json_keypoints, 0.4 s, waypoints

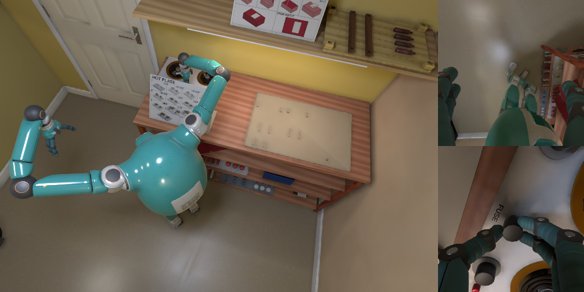R 440 -475 962, 1 -1 -100, 88 -48 1, 16, tips 0 -17 145, 12 16 146, -12 17 147. L 362 320 1188, 0 0 -100, 47 -88 0, 126, tips 0 75 145, 12 -74 147, -12 -74 147. Base. Camera -570 153 2313, 33 -32 -89, -65 -76 3
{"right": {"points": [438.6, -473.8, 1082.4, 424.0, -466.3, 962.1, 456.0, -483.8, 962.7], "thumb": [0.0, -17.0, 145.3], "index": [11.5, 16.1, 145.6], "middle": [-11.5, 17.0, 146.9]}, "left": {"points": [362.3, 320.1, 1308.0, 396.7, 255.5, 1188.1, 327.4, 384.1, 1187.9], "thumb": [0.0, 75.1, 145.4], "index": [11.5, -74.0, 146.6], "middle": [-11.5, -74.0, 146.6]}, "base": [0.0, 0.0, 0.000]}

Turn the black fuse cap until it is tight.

{"right": {"points": [438.2, -473.1, 1078.7, 429.8, -469.0, 958.5, 448.9, -479.4, 958.8], "thumb": [0.0, -4.8, 140.8], "index": [11.5, 7.6, 143.4], "middle": [-11.5, 7.6, 143.9]}, "left": {"points": [362.2, 320.1, 1308.3, 396.7, 255.5, 1188.4, 327.4, 384.2, 1188.2]}}
